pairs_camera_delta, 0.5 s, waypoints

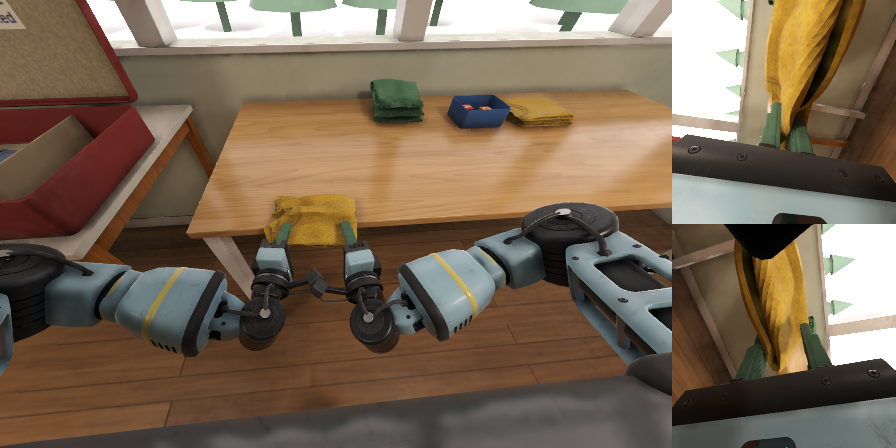R 22 23 510, -20 -69 70, -2 -71 -70, 41. L -113 16 515, 5 -71 70, 0 70 71, 9. Base. Head -5 50. Camera 419, 0 -64 -77

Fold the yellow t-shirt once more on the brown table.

R: position x=+11 y=+28 z=-36 rotation rx=-3.5 ry=+1.2 rz=+1.8 grip=+8 | L: position x=+0 y=+0 z=+0 rotation rx=-0.6 ry=+0.2 rz=+0.2 grip=-4 | base forward=+0 left=+0 turn_left=+0.0 | head pan=+0.0 tilt=-0.3
